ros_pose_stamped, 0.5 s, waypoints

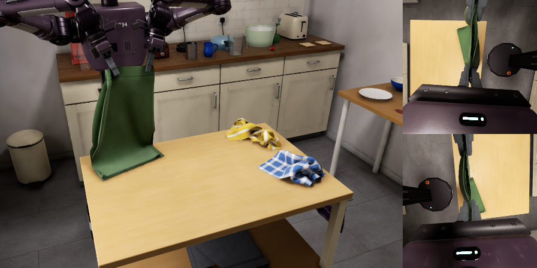R 403 -57 1182, 15 34 -93, 99 0 17, 6. L 403 69 1180, 16 -34 -93, -99 0 -17, 5. Base. Camera 1718 -237 1597, -82 33 -47, 37 93 0
right_pose: {position: {x: 0.4027, y: -0.0569, z: 1.1824}, orientation: {x: -0.683, y: -0.705, z: -0.180, w: 0.065}}
right_gripper: {position: 0.0060}
left_pose: {position: {x: 0.4033, y: 0.0686, z: 1.1800}, orientation: {x: 0.684, y: -0.703, z: 0.181, w: 0.065}}
left_gripper: {position: 0.0047}
base: {forward: 0.0000, left: 0.0000, turn_left: 0.000}

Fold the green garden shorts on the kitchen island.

right_pose: {position: {x: 0.4689, y: -0.0499, z: 1.2205}, orientation: {x: -0.660, y: -0.705, z: -0.259, w: -0.017}}
right_gripper: {position: 0.0057}
left_pose: {position: {x: 0.4686, y: 0.0751, z: 1.2210}, orientation: {x: 0.658, y: -0.706, z: 0.260, w: -0.022}}
left_gripper: {position: 0.0000}
base: {forward: 0.0002, left: 0.0002, turn_left: 0.000}
